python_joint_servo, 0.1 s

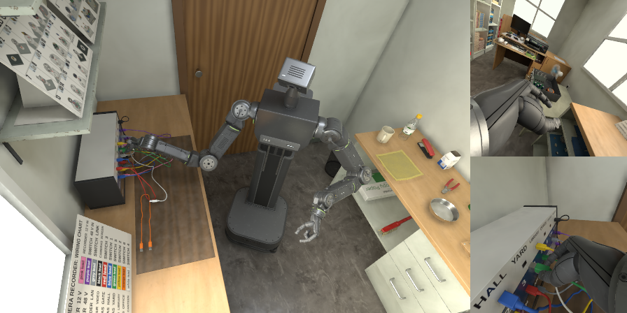R joints 34 17 66 89 -52 -68 88, 298 -750 196, 36 -59 -72, -87 -50 -3, 3, tips 13 28 105, 13 50 105, 6 38 53, -8 36 47, -18 35 43. L joints -1 47 -21 128 3 -43 125, 501 181 202, 56 -74 -37, -76 -64 11, 13, tips 13 -21 104, 13 -57 105, 5 -36 63, -8 -34 55, -18 -33 50. Torso joints 809. Base. Camera 1070 -36 1282, -64 -12 -76, -27 96 8
right.servo_j([0.589, 0.298, 1.156, 1.546, -0.908, -1.185, 1.536])
right.gripper.move(0.003)
right.move_thumb(0.013, 0.028, 0.105)
right.move_index(0.013, 0.050, 0.105)
right.move_middle(0.006, 0.038, 0.053)
right.move_ring(-0.008, 0.036, 0.047)
right.move_little(-0.018, 0.035, 0.043)
left.servo_j([-0.021, 0.827, -0.374, 2.240, 0.046, -0.753, 2.189])
left.gripper.move(0.013)
left.move_thumb(0.013, -0.021, 0.104)
left.move_index(0.013, -0.057, 0.105)
left.move_middle(0.005, -0.036, 0.063)
left.move_ring(-0.008, -0.034, 0.055)
left.move_little(-0.018, -0.033, 0.050)
torso.move(0.809)
base.move(0.000, 0.000, 0.000)

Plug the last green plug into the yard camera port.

right.servo_j([0.601, 0.326, 1.153, 1.501, -0.904, -1.177, 1.534])
right.gripper.move(0.000)
right.move_thumb(0.015, 0.040, 0.101)
right.move_index(0.015, 0.038, 0.101)
left.move_middle(0.005, -0.037, 0.062)
left.move_little(-0.018, -0.033, 0.049)
